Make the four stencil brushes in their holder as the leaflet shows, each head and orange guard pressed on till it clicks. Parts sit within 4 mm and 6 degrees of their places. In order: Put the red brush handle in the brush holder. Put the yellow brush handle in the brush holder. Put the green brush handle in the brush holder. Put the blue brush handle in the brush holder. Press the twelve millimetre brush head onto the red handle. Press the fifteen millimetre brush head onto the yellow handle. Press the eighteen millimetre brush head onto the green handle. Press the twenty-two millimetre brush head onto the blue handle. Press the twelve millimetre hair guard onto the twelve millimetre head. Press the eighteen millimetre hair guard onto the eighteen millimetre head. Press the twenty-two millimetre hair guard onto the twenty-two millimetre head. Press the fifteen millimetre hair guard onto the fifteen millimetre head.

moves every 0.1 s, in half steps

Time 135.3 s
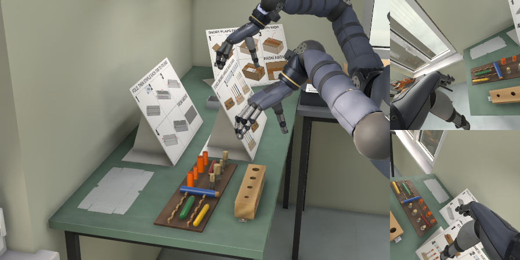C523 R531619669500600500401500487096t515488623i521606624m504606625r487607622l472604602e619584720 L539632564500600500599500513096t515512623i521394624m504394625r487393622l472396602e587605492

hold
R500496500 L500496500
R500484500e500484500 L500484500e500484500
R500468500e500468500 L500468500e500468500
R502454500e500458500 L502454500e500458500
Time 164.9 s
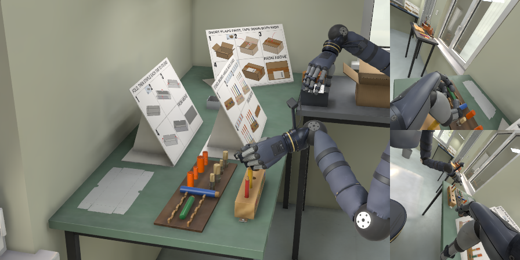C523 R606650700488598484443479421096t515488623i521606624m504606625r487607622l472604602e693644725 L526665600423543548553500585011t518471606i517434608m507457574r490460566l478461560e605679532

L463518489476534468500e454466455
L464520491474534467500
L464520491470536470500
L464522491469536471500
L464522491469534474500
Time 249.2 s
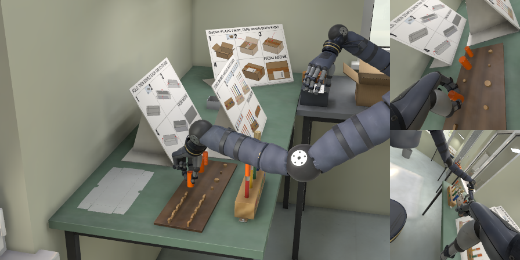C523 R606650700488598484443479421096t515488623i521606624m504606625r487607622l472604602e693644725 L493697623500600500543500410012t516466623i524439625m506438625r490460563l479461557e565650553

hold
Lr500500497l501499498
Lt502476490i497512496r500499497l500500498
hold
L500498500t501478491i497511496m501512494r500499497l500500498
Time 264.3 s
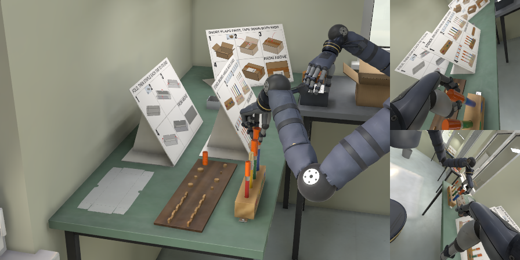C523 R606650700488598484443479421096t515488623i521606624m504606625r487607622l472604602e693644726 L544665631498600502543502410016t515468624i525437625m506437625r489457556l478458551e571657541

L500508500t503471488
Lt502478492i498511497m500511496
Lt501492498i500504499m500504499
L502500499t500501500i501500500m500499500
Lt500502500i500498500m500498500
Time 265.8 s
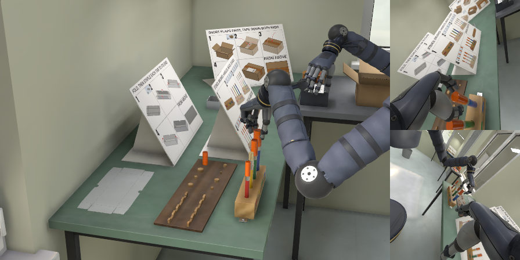C523 R606650700488598484443479421096t515488623i521606624m504606625r487607622l472604602e693644725 L544660631498600502543502410038t515480624i524426625m506427625r490459565l479461558e570656542

L472426523500504500500l500500502
L444458542500508500500r500501501
L424502559499514498500l500500501
L415532566499516498500
L415544566500514500500t500496500i500504500m500504500
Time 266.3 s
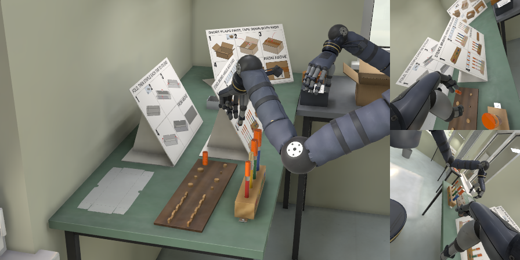C523 R606650700488598484443479421096t515488623i521606624m504606625r487607622l472604602e693644725 L529655643500600501535501406039t515480624i524426625m506426625r490460566l478461560e562646556

L418550564500514500500t501495500i499502500m500502500
L421552561500516500500t502482496i499508498m500509497r500499498l501500498
L427558556500514503500t500497500i500502500m500502500r501500500l501500500
L437566549500512503500t501487497i499507499m500507498r500500498l500500499
L452580536501510502500t499508502i500498501m500497502r500500501l500500501
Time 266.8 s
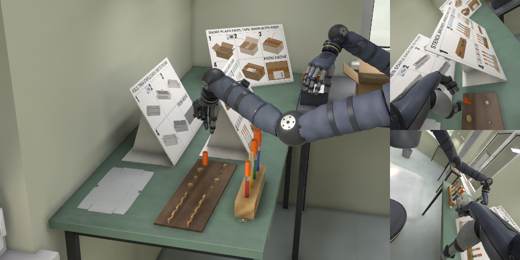C523 R606650700488598484443480421096t515488623i521606624m504606625r487607622l472604602e693644726 L507672660501600500521499402018t516467622i523433624m506434624r490460565l479461559e561636576

L469590522501508502500m500497501e513480551
L485584510t499510502e510488531
L491562502e509496514
L496538498e504500502
hold
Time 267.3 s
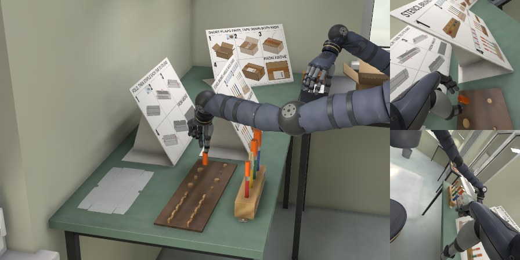C523 R606650700488598484443479421096t515488623i521606624m504606625r487607622l472604602e693644725 L504688662500600500518500402031t515476624i523430625m506430625r490460566l479461559e563632585

hold
hold
L503522500
L506542501498500501500
L504546502e509500514
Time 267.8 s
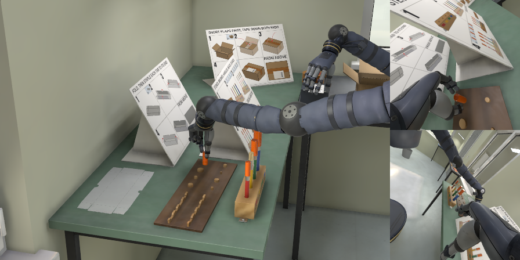C523 R606650700488598484443479421096t515488623i521606624m504606625r487607622l472604602e693644725 L505694662500600500518500402031t515476624i523430625m506430625r490460566l479461559e564633586

L500534500e504490515
L499516498
L502506499
hold
Lt500495500i500503500m500504500
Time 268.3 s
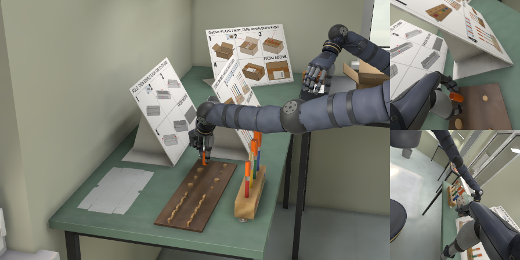C523 R606650700488598484443479421096t515488623i521606624m504606625r487607622l472604602e693644725 L505697662500600500518500402031t515476624i523430625m506430625r490460566l479461559e565632588

Lt500489500i500511500m500512500
Lt500489500m500511500
Lt501490497i500504499m500504498r500500499l500500499
Lt503476491i499509497m499510495r500500497l500500498
Lt504464482i498515493m499516491l501500497
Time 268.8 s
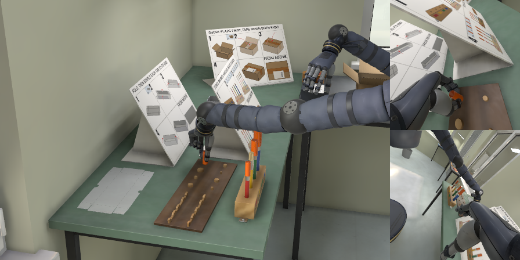C523 R606650700488598484443479421096t515488623i521606624m504606625r487607622l472604602e693644725 L505697662500600500518500402010t516464623i524439625m506439625r490460564l478461558e565632588

Lt504466483i497519493m499519491r500500497
Lt503472486i497517493m500516492r500500497l501499498
Lt502474487l501500498
Lt501478490i497514494m501513494r500500497l500500498
Lt501482493i497512496m500511495l500500498
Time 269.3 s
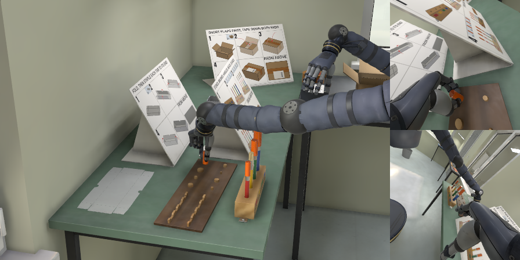C523 R606650700488598484443479421096t515488623i521606624m504606625r487607622l472604602e693644725 L505697662500600500518500402009t515463623i524439624m506439625r490460560l479460555e565632588

Lt501483493i497510496m500510495r500499497l500500498
Lt501483494m500509496l500499498
L500498503r500499498l500499498
Lt501482493i498509497r500499498
hold
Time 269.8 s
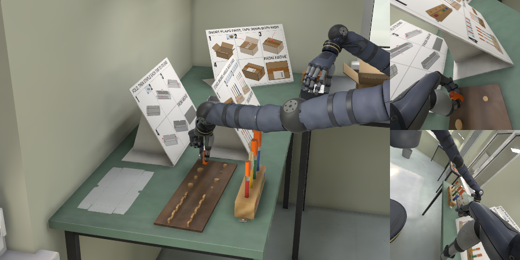C523 R606650700488598484443479421096t515488623i521606624m504606625r487607622l472604602e693644725 L505697662500600499518500402010t515465624i523440624m506439625r490458557l478459552e565632589

Lr499499499l500499499
hold
hold
L499482498
L502464496
L511452481e471508426
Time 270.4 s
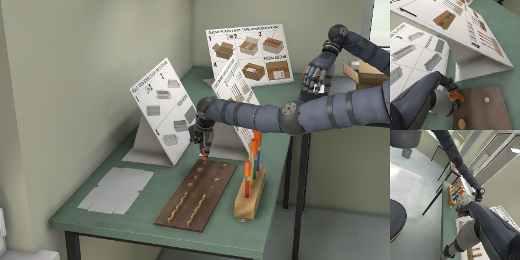C523 R606650700488598484443479421096t515488623i521606624m504606625r487607622l472604602e693644725 L505692662499600500518500402010t515464623i523440624m506439625r490458556l478458551e563632585

L518448465
L527444447t501479491i498510496m499510495r500499499
L537438431t502476490i498512496m499512495
L546436417t503472487i498514494m499514493e488514381
L548436407t503472487i498515494e497508382
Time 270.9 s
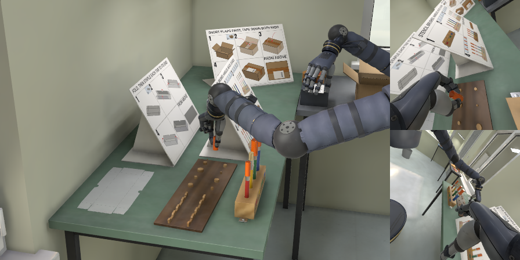C523 R606650700488598483443479421096t515488623i521606624m504606625r487607622l472604602e693644725 L514676645499600500518500402009t515463623i523439624m505440624r490457556l478458551e557635556

L549438401500500497500m500514493
L550438400
L552440402
L552440402t502474488
L552442402
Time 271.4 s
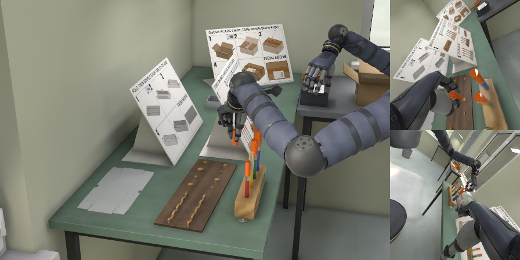C523 R606650700488598483443479421096t515488623i521606624m504606625r487607622l472604602e693644725 L528659618499600500519500402009t515463623i524440624m505440624r490457556l478458551e560633526

L550448403
L544466415t503475489i497514495m501513494
L530496442
L515516470
L505514491t502476490
